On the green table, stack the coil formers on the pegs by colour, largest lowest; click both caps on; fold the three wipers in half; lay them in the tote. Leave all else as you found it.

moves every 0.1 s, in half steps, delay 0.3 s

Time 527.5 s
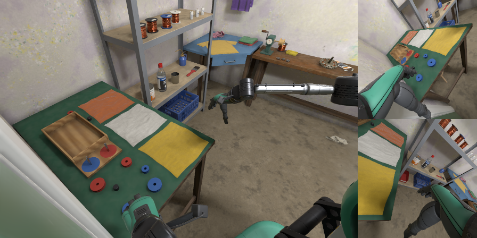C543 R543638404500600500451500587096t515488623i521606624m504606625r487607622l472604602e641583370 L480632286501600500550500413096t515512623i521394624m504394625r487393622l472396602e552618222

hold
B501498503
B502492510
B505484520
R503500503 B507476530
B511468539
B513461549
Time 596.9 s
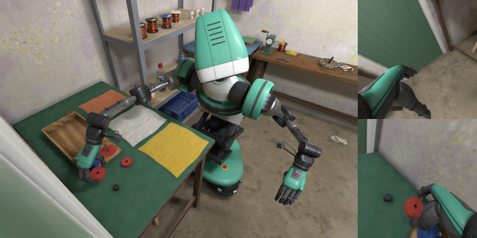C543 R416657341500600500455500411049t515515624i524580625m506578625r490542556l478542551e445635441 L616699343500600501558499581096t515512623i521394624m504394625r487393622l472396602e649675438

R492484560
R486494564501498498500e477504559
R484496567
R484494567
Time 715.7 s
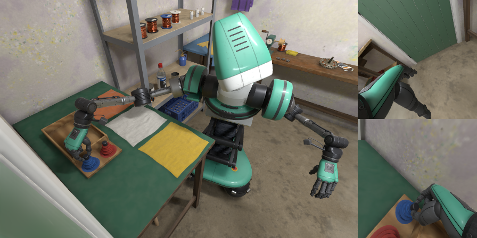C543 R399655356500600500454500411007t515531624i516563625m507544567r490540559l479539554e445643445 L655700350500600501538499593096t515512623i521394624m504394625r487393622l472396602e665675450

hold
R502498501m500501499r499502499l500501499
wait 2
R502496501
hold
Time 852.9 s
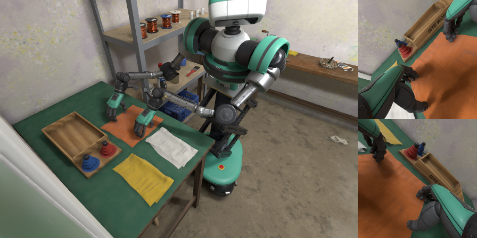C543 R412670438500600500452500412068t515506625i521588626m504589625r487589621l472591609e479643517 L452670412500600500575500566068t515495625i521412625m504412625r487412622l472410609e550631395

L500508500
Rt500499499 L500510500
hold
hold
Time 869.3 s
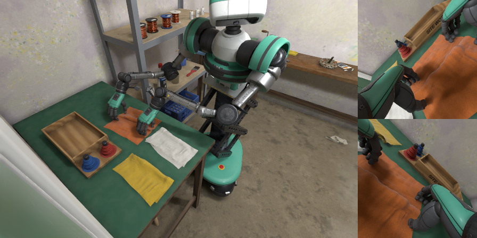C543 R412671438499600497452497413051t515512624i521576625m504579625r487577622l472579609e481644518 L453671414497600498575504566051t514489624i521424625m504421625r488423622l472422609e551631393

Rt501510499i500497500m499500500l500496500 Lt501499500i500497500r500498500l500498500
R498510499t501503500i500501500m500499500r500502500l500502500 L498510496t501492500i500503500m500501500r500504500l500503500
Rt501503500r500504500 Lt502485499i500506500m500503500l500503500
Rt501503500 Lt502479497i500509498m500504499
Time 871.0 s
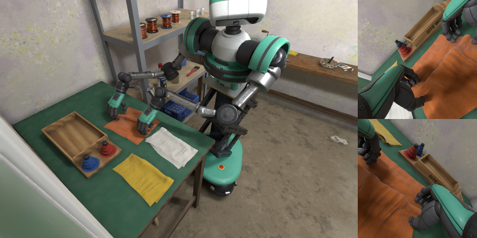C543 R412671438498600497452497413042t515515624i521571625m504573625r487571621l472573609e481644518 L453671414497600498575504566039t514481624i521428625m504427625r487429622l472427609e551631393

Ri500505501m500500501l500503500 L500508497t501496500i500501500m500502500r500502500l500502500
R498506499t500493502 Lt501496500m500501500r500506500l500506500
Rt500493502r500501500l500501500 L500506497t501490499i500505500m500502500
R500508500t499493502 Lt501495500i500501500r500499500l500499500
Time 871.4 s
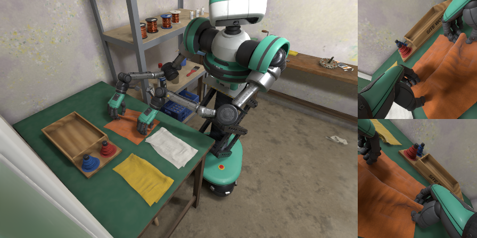C543 R412671438498600497452496412022t515530622i521564624m504570624r487568621l473570609e481644518 L453671414497600498575504566039t514482624i521428625m504427625r487427622l473425610e551631393

Rt499492502 Lt501491499i500503500m500502500r500502500l500502500
Rt499491502 Lt501498500i500501500m500499500r500498500l500498500
R500510503t500496501i500499500m500497500r500497500l500498500 L500508497t501492499i500504500m500501500r500505500l500504500
Rt500499500m500499500r500495500l500495500 Lt501499500i500501500m500502500r500500499l500500499
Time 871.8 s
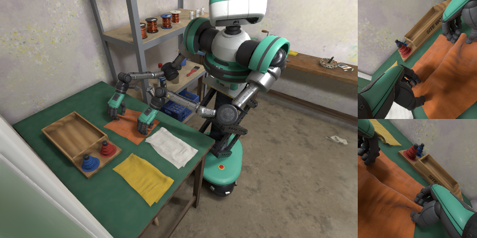C543 R412671437498600496452496413027t515528624i521569625m504570625r487570622l473573609e481644518 L453671414497600498575504566035t514480624i521431625m504430625r487431622l472429610e551631393

Rt501507498i500496499m500498499r500495500l500495500 Lt501493499i500502499m500501500r500504500l500504500
Rt500498500i500501500m499500500r500499500l500498500 Lt501486497i500505498m500502499r500503500l500503500
Rt500504500i500498500m500498500r500498500l500498500 Lt501498500i500499500m500501500r500499500l500499500
Rt501511497i500495499m500496499 Lt501493499i500501500m500501500r500502500l500502500
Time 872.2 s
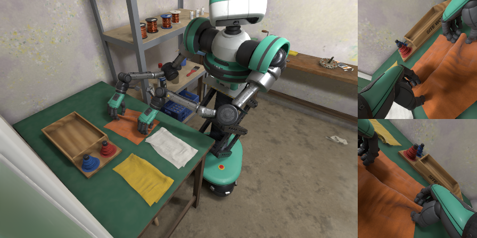C543 R412671438498600496452496413025t515529623i521568625m504569625r487567622l473569609e481644518 L453671414497600498575504566032t514480624i521434625m504431625r487433621l472431609e551631393

R498508499t501516496i500492498m500495499 Lt502488498i500504500m500503500l500503500
Rt501514496r500498500l500498500 Lt500499501i500498501m500501501r500498500l500498500
Ri500496500m500497500r500498500l500497500 L498508496t501498500i500498500m500500501r500500499l500499500
Rt500504499i500497500m500497500r500497500l500497500 Lt501492498i500503499m500502499r500504500l500503500
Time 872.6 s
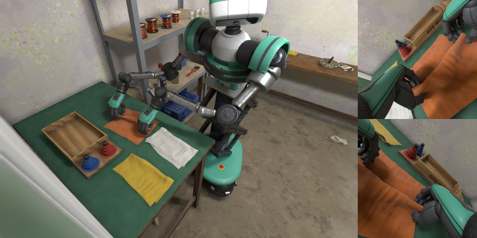C543 R412671438498600497452496413016t516533622i521564624m504566624r487564622l472567609e481644519 L453671414497600497575504566026t515475624i521436624m504432625r487436622l472434609e551631393

R500506500t500502500 L500508497t500500501i500499500m500501499r500502500l500502500
Rt500500501r500498500l500498500 Lt501493499i500502500m500502499r500503500l500503500
R500508500t500497501i500499500m500498500r500498500l500498500 Lt501486496i500505499m500503499
Rt499495502i500501501l500498500 Lt502480494i499509498m500505499r500502500l500502500
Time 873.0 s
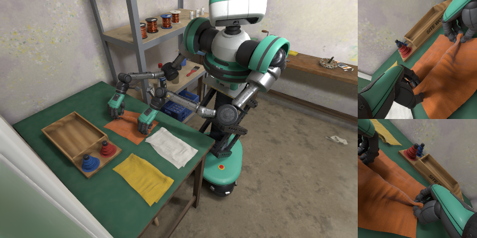C543 R412671438498600496452496412003t516544620i521560624m504563624r487562622l472564609e481644518 L453671414497600498575504566021t515472624i521438624m504435625r487438622l472435609e551631393

Rt499494502i500502501m500499501 Lt500500501i500497501m500499501r500498500l501499500
R500510503t499494502i500503501m500500501r500499500 Lt500501501i500499501m500499501r500501500l501502500
R500510503l500499500 Lt500498500i500501500m500501500r500502500
R500508503t499494502i500503501r500499500 L500506500t500499500i500502500m500501500r500503500l500503500
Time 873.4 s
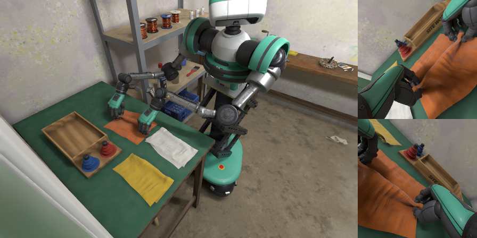C543 R412671437498600496452495413005t516541621i521559624m504562624r487559622l472561609e481644518 L453672413497600497575504566003t516459620i521442623m504438624r487439621l472437609e551631393

Rt499493502i500503501 Lt500502501i500501500r500503500l500502500
Ri500503501 L500508500t499504501i500499500
Lt499504502m500500501l500501500
Lt499505502i500498501
Rt500493502i500503501 Lt499506502m500499501
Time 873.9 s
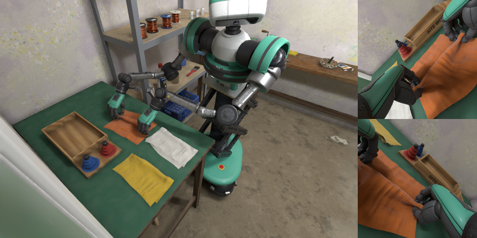C543 R412671437498600496452495412007t516539622i521560624m504562624r487558621l472560609e481644518 L453672413496600497575505566006t516460622i521441624m504438624r487442621l473440609e551631393

Lm500500501r500501500l500501500
hold
Ll500501500
hold
Rt500495502i500502501 L502508501t499504501i500500501
Rt500501500i500499500m500499500 Lt500499500i500502500m500501500
Rt501506498i500496498m500497499 Lt500493498i500506498m500503499r500501500
R500508503t501510497i500494498m500495499r500499500l500499500 L502506501t501488496i500508497m500504498l500501500
R500506503 Lr500501500
Lm500503499
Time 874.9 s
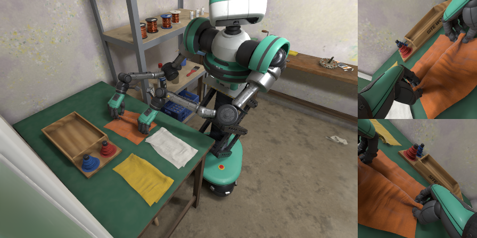C543 R412671437498600496452495412008t516539622i521561625m504562625r487558621l472560609e481644518 L453672413496600497575505566006t516461623i521441625m504439625r487444621l473442609e551631393

R500506503t501507498i500495499r500499500 Lr500501500l500501500
Rl500499500
Rm501495499r500499500 L502506501m500503499
Rt501508497i500494498r500499500l500499500 Li499508498
Rm500495499r500499500l500499500
hold
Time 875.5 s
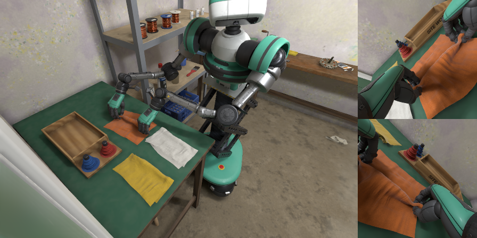C543 R412671437498600496452495412002t516543622i521559624m504561625r487556621l472558609e481644518 L453672413496600497575505566000t516457622i521442625m504441624r487445621l472444609e551631393

Rr500499500 Lt501491497i500508497m500503499r500501500l500501500
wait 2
R500504503t500507498r500501500 L502504501t500493497i499507497r500499500l500499500
R500502503t499499500i499498500m500498500r500504500l500503500 L502502501t499500500i500503499m500501500r500496500l500496500
R500498503t499488502i500506501m500504500r500509500l501508500 L502498501t499512502i500494500m500494501r500489500l498489500
R499496502i500504501m500502500r500506500l500507500 L502496501i500496501m500497501r500493500l500493500
R498496499501500498500t499485502i500509501m500508500r500509500l500508500 L498496499501500498500t499517502i500491501m500492501r500491500l500492500
R497498495t499492501i500502500m500502500r500503500l500503500 L495498496t499510501i500497500m500498500r500498500l501498500
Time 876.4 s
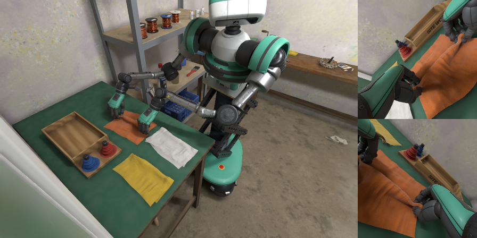C543 R412671437498600496452496412003t516542622i521559625m504560625r487558621l472559609e481644518 L453672413496600497575505566001t516458622i521442625m504441625r487444621l472442609e551631393

R496500492503498500500t500492500i500506500m500506500r500507500l500507500 L492498494501498498500t500513501i500494500m500493500r500493500l501493500
R496500492503498500500t500498500i500502500m500501500r500502500l500503500 L492500494503498497500t500507501i500498500m500498500r500498500l501497500
R495500493503500500500t500494500i500506500m500506500r500506500l500506500 L494500495t500511500i500494500m500493500r500493500l500493500
R495500493t500498500i500502500m500503500r500502500l500502500 L494500495500500497500t500501500i500498500m500498500r500497500l500497500
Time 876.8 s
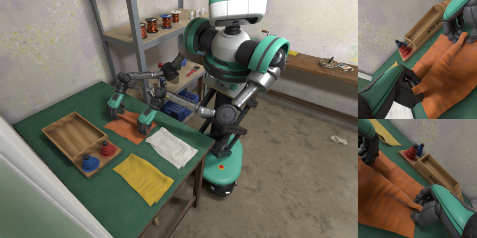C543 R412671437499600497452497412024t515527624i521566625m504566625r487566621l472568609e480643518 L452671413497600498575504566024t515473624i521435625m504435625r487435621l472433609e550631393

R496500492501500498500t500495500i500505500m500506500r500505500l500505500 L494500495500500497500t500503500i500494500m500495500r500494500l500494500
R496500492503500497500t500496500 L494500495501500498500t500501500i500496500e492488494
Rt500497500 L495500496t500500499m500497500
Rt500499500 Lt500499500
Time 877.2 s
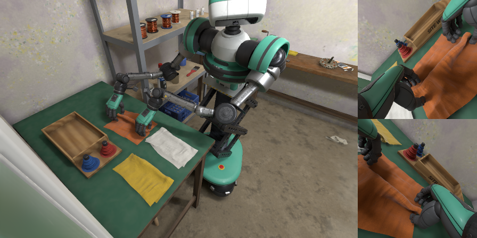C543 R411671436499600499452498412034t515522624i521571626m504571625r487572622l472573609e479643516 L451671412499600498575501567037t515482625i521429625m504429625r487428621l472427609e549630394

Lt500498500
R500498500
hold
hold
hold
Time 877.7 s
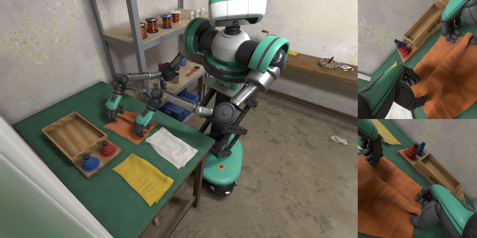C543 R410671435500600500452500412040t515519624i521574626m504575625r487575622l472576609e478642514 L450671411500600499575501567040t515481624i521426625m504426626r487425621l472423609e548628393

R500502497499500502500
R498506496 L502504501
R498508496499500502500 L502508501
R498510496 L500510500
Rt500502500 L500512497
Lt501501500
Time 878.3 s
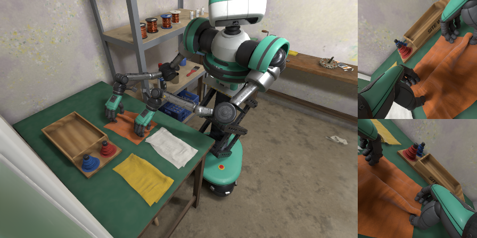C543 R410671434500600499452499412041t515518624i521574625m504574625r487575622l472576609e478642514 L450671411500600499575501567040t515481624i521426625m504426626r487425621l472423609e548628393

Rt501504500 L500510497500500500500
hold
R500512500t501505500 Lt501502501
hold
R498510499t501503500i500499500r500497500l500497500 Lt501500500i500501500m500501500r500505500l500504500
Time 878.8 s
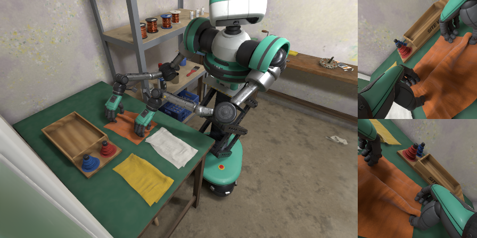C543 R410671434499600499452499412042t515517624i521574626m504575625r487575622l472576609e478642514 L450671411500600499575501566039t515480624i521426625m504426625r487425621l472423609e548628393

Rt501509499i500495499m500498500r500494500l500494500 Lt501492499i500505499m500503499r500507500l500507500
Rt501516497i500491498m501496499 Lt501485497i500509499m500505499
Rt502522495i500490498m501495499 Lt502480496i500510498m500506499
Rt502521496i500492499m500495499r500498500l501498500 L498508496t502480495i500508498m500505499r500502500l500502500
R500508497t501514497i500494499m500495499r500497500l501497500 Lt502485496i500506498m500505499r500504500l500504500
R502508501t500507498i500495499m500495500r500496500l500496500 L501506498t500494499i499505500m500504500r500505500l500505500
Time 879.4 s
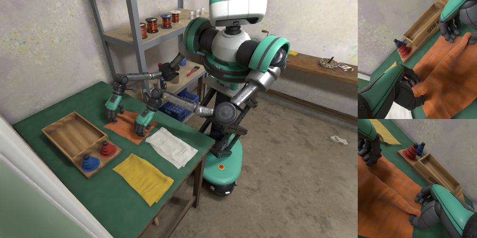C543 R410671434499600500452499412037t515519624i521569624m504573625r487570622l472571609e478642514 L451671412500600500575500566034t515478624i521431625m504429625r487431621l472429610e548629393

Rt500504500r500495500l500495500 L503506500t500500501i499503500
R503510503t500499501i500499500r500496500 L503508500t499504502r500503500l500503500
R502510501t499495502i500501501r500497500l500497500 Lt499506502i500501500r500503500l500503500
Rt499494502m500496501r500497500l500498500 L503510500t499506503i500500501m500501501
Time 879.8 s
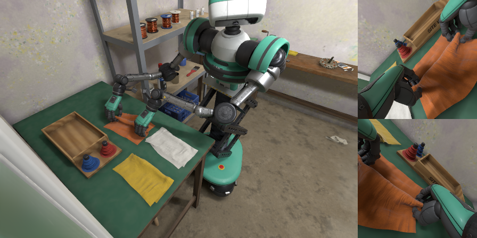C543 R410671433499600499452498412010t516540620i521561623m504568624r487566622l473568609e478642514 L450672411499600499575501566007t517458620i521438623m504434624r487435622l472433610e548629393

R502512501t499493502i500502501m500497501l500498500 Lt500506502i500499501r500502500
Rt500499500i500500501m500496500 Lt500504502l500501500
Rt500501500i500499500r500499500l500499500 Lr500502500l500502500
R502512504t500500501l500499500 Lt500505501
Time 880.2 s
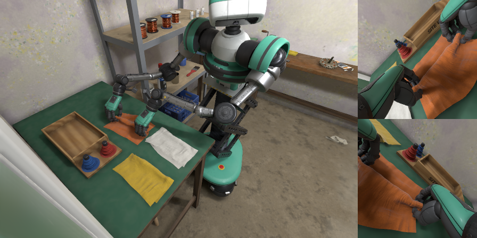C543 R410671433498600498452498412012t516537622i521560624m504568624r487561622l472564609e478642514 L450672411499600499575502566011t516463622i521438624m504435624r487439621l472437610e548629393

Rt500498501m500497500
Rt500497501i500500501r500499500l500499500 Li500499501
Rt499496501i500501501
Rt499495501 Lt499505502
Rm500497500l500499500
Rt499495501i500502500
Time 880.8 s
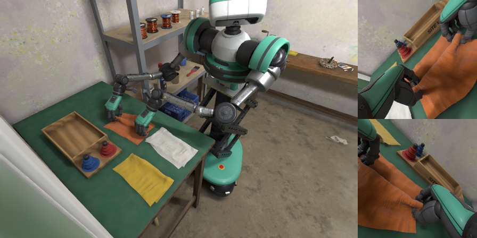C543 R410671433498600498452497412013t516536622i521560625m504567625r487559622l472561609e478642514 L450672411499600499575502566013t516465623i521438625m504435625r487441621l472439610e548629393

Lm500502500r500501500l500501500
R502512504500500500500l500501500 L503510500497500500500r500500501l501500500
R502512504494500501500i500502500r500503500l500503500 L503508500493500505500i500498500m500501500r500497500l500497500
R500510503493500502500t500498501i500501500m501500500r500502500l500502500 L501508498492500506500i500499500m500501500r500495500l500495500
R497508497t500505499i500497499m500498499r500501500 L498508496r500495500l500495500
R496508492t501510498i500493499m500498499 L497506495t500501500r500501500l500502500
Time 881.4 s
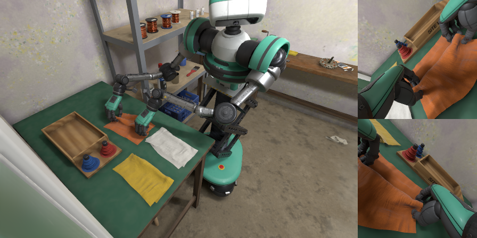C543 R410671433497600497453496412015t515534623i521562625m504567625r487559622l472561609e478643514 L450671411498600498575503566013t516465623i521438625m504436625r487441622l473439610e548629393

R493508489t501512496i500493498m500497499 L495506493t500494498i500503499m500502499r500504500
R493508486t501511497r500499500l500499500 L494506492t501487496i500507498m500504498
R492504488t501508498i500496499m500497500r500498500l500498500 L495506491500500500500t502485495i500507498
R495504491 L495502493l500501500
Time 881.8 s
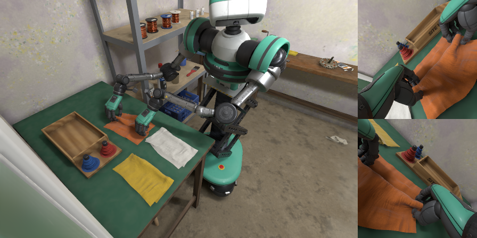C543 R409671433497600495452494412008t516538622i521558624m504564624r487561622l472562609e479643514 L450671411495600495575507566015t515467623i521437625m504437625r487438622l472437610e549629393

Rt501508498r500498500 Lt501494498m500501500r500501500
Rt501508497i499494498m500498499r500498500l500498500 L498502499
Rt501509497r500498500 L498504499i500504499m500502500l500501500
L498506499t501493498r500501500
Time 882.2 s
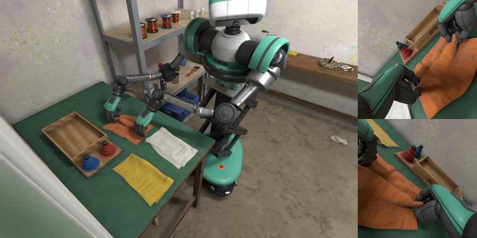C543 R408671431497600495453494412003t516541622i521557624m504561624r487559622l472561609e478643513 L449672410495600495575507566001t516457621i521442624m504440623r487441622l472439610e549629393

Rm500499500 Ll500501500
Li499505499r500501500l500501500
R498506499 Lm500502500r500501500
R498508499i500493498l501499500 Lr500501500l500501500
Lt501492497i500506498m500503499r500501500
R500506500t501509497m500499500r500499500 Lr500501500l501501500
hold
L500504500
Rt501509497i499493498m500498500l500499500
hold
Rr500499500 Ll500501500
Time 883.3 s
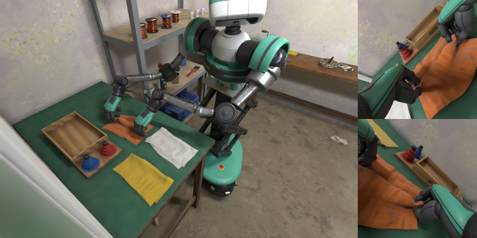C543 R408671431497600494453493412001t516542622i521557624m504559624r487556622l473558609e478643512 L449672410495600495575507566000t516457622i521442624m504442624r487444622l473442609e549629393

Rt501510496i500492497l500499500
Rr500499500
R500508500
R500504500 L500502497
R500498500498500499500 L498496496499502502500
R498490499497502500500 L498486493t501491497
R497480500495504503500m500498499 L498474493497502503500r500501500
R497472500495504503500 L498468493496504505500
R497470500495502503500 L498468493495504506500i500507498
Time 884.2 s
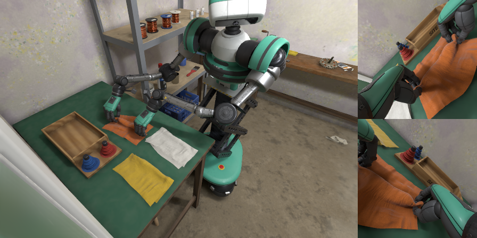C543 R408671430497600494452493412000t515542622i521557625m504559624r487555622l473556609e478643512 L449671409494600495575508566000t516457622i521442624m504442624r487444622l473443609e549629393

R497468497495502503500m500499500 L496468489495504506500
R497470497495504503500 L495470488496502505500
R495472496493504502500 L493472486495502506500m501503500
R495472493492502504500 L491474485494504508500
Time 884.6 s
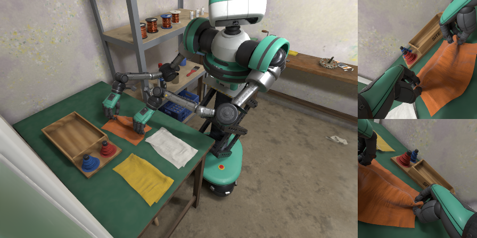C543 R407665430494599490451488414000t515542622i521557625m504558624r487555622l473556609e478643513 L448665408491599492576512564000t516456622i521442625m504442624r487445622l473443609e549628391

R494472492491502505500 L491474482494504508500l500501500
R492474491492504506500 L491474482494504508500t500490497m500503499r500501500
R492474491492504506500 L491476482494504508500i499508498
R493474489491504505500 L490476481494502508500t500490496
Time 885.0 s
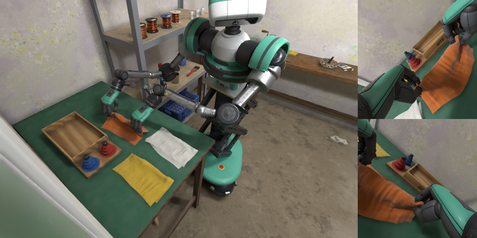C543 R406660429492599485449483416000t515542622i521557625m504558624r487555622l473556609e478642513 L446660404486598489577518561000t516457622i521442625m504443625r487445622l473443609e550626389

R492474491491504505500 L490474481495502509500i499509497m500504498r500501500l500501500
R492474491491504505500 L488474483495504509500t501489496e501486486
R492474491492502506500 L491476482494504508500r500501500l500501500
R494474492492502506500 L491476482494504508500
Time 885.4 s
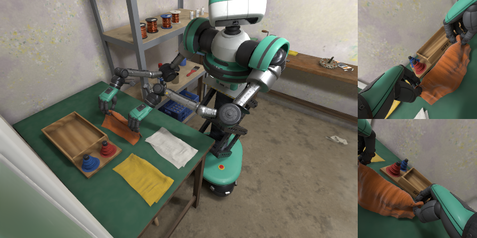C543 R404654427487597479448476418000t515543622i521557625m504558624r487555622l473556609e478643512 L444654400481597485577525559000t516456622i521442625m504442625r487446622l473444609e550625386

R494476492492504506500 L491478485495502506500m500504499
R495480493492504504500 L492482488496502505500
R497488495 L495488493497502503500i500510497m500505498r500501500l500501500
R498496499
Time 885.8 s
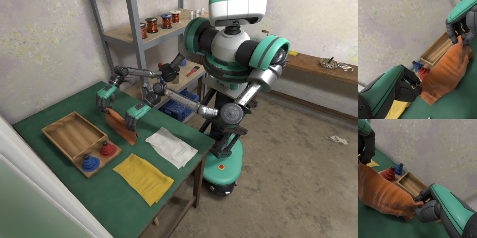C543 R403649425483595474447469421000t515543622i521557625m504558624r487555622l473556609e478642512 L441650397475595482577531556000t516456623i521441625m504443625r487447622l473445609e551623384

hold
Lt500488495
hold
hold
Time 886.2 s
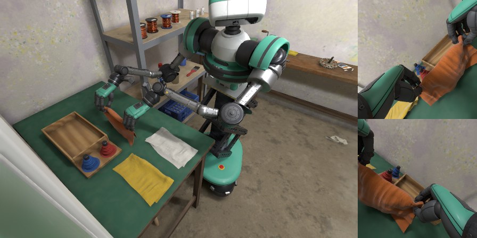C543 R402647424481594472446466423000t515543622i521557625m504558624r487555622l473556609e478643511 L440647395473594480577534554000t516456623i521442626m504443625r487448622l472446609e551622383

hold
hold
hold
hold
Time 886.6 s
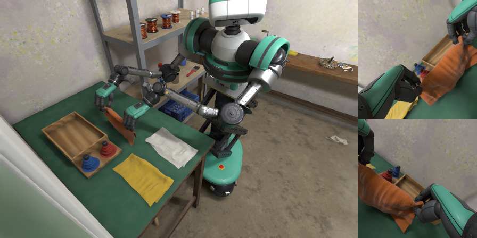C543 R402647424481594472446466423000t515543622i521557625m504558624r487555622l473556609e478643511 L440647395473594480577534554000t516456623i522442626m503443625r487448622l472446609e551622383

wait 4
R498494499499500502500 L500494497499500502500
R498488499497500503500 L500488497496500505500
R498480496493500505500 L499482494495500506500
R497476495492500506500 L498478493495500509500
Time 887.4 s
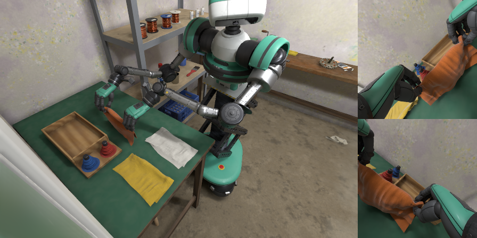C543 R402647424481594472446466423000t515543622i521557625m504558624r487555622l473556609e478643511 L440648395473594480577534554000t516456623i522442626m503443625r487448622l472446609e551622383

R495474493492500506500 L496474492495500509500
R494472495492500506500 L498474493494500508500
R494472495492500506500 L498474493494500508500
R494474495492500506500 L498474493494500508500
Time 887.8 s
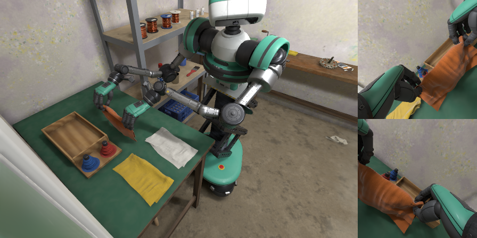C543 R401643423478592468448461424000t515543622i521557625m504558624r487555622l473556609e478643511 L440644394468592477575539553000t516456623i522442626m503443625r487448622l472446609e551622382

R495478496493500505500 L497478495496500507500
R497484497495500503500 L498484496498500506500
L500492497497500503500
R498498499499500502500
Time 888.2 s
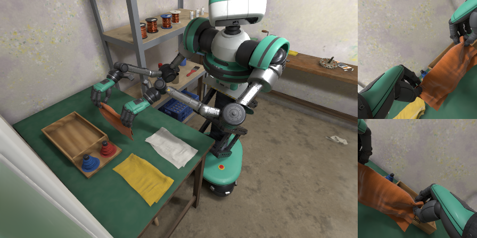C543 R400638422474589463450455426000t515543622i521557625m504558624r487555622l473556609e478642510 L439638392463589474573545552000t516456623i522442626m503443625r487448622l472446609e552621381

hold
hold
hold
hold
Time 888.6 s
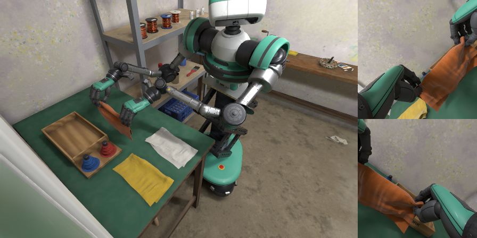C543 R399636421473588461450453427000t515543622i521557625m504558624r487555622l473556609e478642510 L439637392461588473572547551000t516456623i522442626m503443625r487448622l472446609e552621381

hold
hold
hold
hold
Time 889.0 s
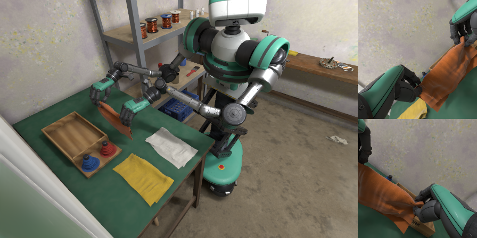C543 R399636421473588461450453427000t515543622i521557625m504558624r487555622l473556609e478642510 L439637392462588473572547551000t516456623i522442626m503443625r487448622l472446609e552621381

hold
R502506501501500498500 L502506501501498498500
R502514501 L500512503
R500524500504498498500 L500520503503498497500
R501530498505498497500 L500524503504498495500e496500502
R501532498505498497500 L502526504505498494500
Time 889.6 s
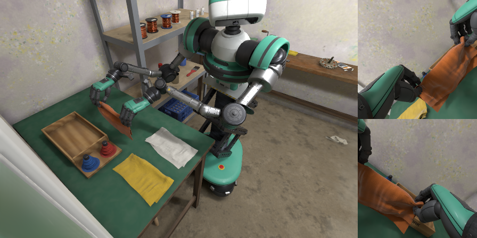C543 R399636421473588461450453427000t515543622i521557625m504558624r487555622l473556609e478642510 L439637392462588473572547551000t516456623i522442626m503443625r487448622l472446609e552621381

R501534498505498497500 L502526504505498494500
R500534500505498497500 L502528504505498494500
R502534501505498497500 L502528504505496494500
R502534501505498497500 L502524507505496494500
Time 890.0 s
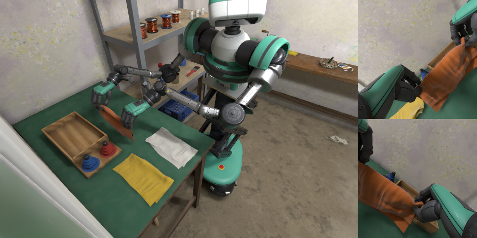C543 R399643421475590464450456425000t515543622i521557625m504558624r487555622l473556609e478643510 L439642393465590474572543554000t516456623i522442626m503443625r487448622l472446609e551621382

R502534501505498497500 L505520512506498492500
R505530504507498495500 L510516516508498491500
R510524510508498494500 L513512519509498489500
R514516517511498493500 L513510521509498489500
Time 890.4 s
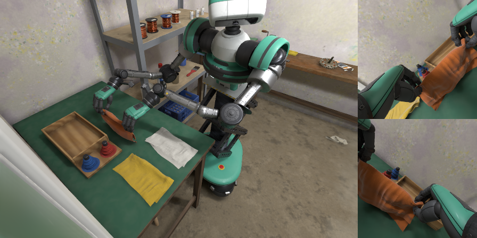C543 R400650421478592467450460423000t515543622i521557625m504558624r487555622l473556609e479643510 L439648394470592477573538557000t516456623i522442626m503443625r487448622l472446609e551623384

R518512522511496493500 L513510521507498488500
R521508525514496493500e501500511 L513508521507496488500
R521510525514496493500 L513508521509496489500
R521508525513498490500 L515508523509496489500
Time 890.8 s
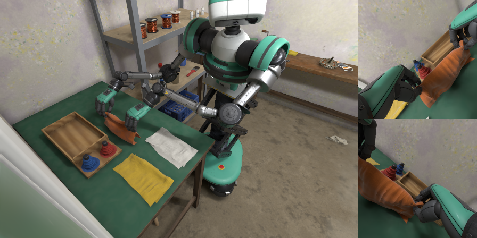C543 R401655423482594472450467420000t515543622i521557625m504558624r487555622l473556609e479643512 L442651398477596482575529560000t516456623i522442626m503443625r487448622l472446609e550624385

R518508525513498490500 L515506523509498489500
R518506525515496491500 L514504524509498489500
R521506525515496491500 L514504524509498489500
R521504525515496491500 L515504523509496489500e492496506
